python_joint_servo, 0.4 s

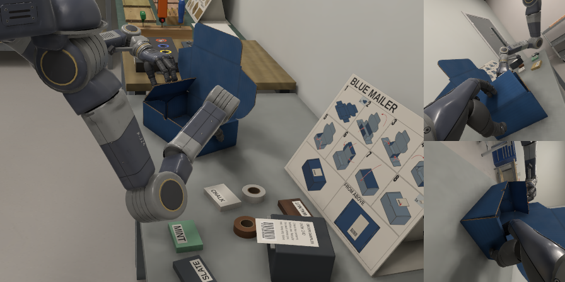R joints 52 34 -67 93 59 -59 -80, 549 -122 43, 58 1 -82, 8 99 7, 5, tips 13 41 123, 23 60 124, 6 61 124, -10 43 56, -22 42 51. L joints 26 54 -26 41 94 -100 -92, 564 143 103, -1 -60 -80, 1 80 -60, 66, tips 15 -7 124, 24 -87 126, 6 -87 125, -10 -41 66, -21 -40 60. Torso joints 552. Base. Camera -312 -978 649, 62 64 -45, 74 -67 7
right.servo_j([0.904, 0.596, -1.170, 1.619, 1.036, -1.034, -1.398])
right.gripper.move(0.005)
right.move_thumb(0.013, 0.041, 0.123)
right.move_index(0.023, 0.060, 0.124)
right.move_middle(0.006, 0.061, 0.124)
right.move_ring(-0.010, 0.043, 0.056)
right.move_little(-0.022, 0.042, 0.051)
left.servo_j([0.447, 0.934, -0.462, 0.710, 1.648, -1.741, -1.602])
left.gripper.move(0.066)
left.move_thumb(0.015, -0.007, 0.124)
left.move_index(0.024, -0.087, 0.126)
left.move_middle(0.006, -0.087, 0.125)
left.move_ring(-0.010, -0.041, 0.066)
left.move_little(-0.021, -0.040, 0.060)
torso.move(0.552)
base.move(0.000, 0.000, 0.000)

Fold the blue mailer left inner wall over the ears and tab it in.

right.servo_j([0.903, 0.596, -1.171, 1.614, 1.036, -1.033, -1.399])
right.gripper.move(0.000)
right.move_thumb(0.016, 0.052, 0.119)
right.move_index(0.023, 0.056, 0.123)
right.move_middle(0.006, 0.055, 0.122)
right.move_little(-0.021, 0.042, 0.051)
left.servo_j([0.351, 0.935, -0.396, 0.500, 1.744, -1.763, -1.765])
left.move_index(0.024, -0.088, 0.126)
left.move_middle(0.006, -0.088, 0.125)
left.move_ring(-0.010, -0.040, 0.066)
